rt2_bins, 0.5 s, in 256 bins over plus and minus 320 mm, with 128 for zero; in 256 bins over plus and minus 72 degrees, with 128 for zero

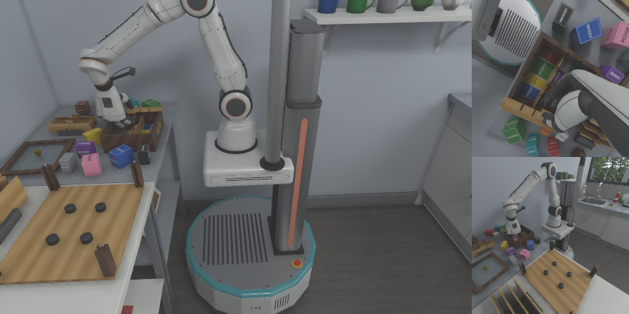R 495 -153 879, -10 -84 -53, 6 53 -85, 23, tips 22 44 176, 34 89 178, 9 88 178, -14 57 93, -30 55 85. Base. Camera 106 1062 1441, -3 -83 -55, -100 5 -1

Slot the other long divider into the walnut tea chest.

0 129 129 123 125 129 139 213 128 128 128 128 128 128 128 128 128 128 128 128 128 128 128 128 128 128
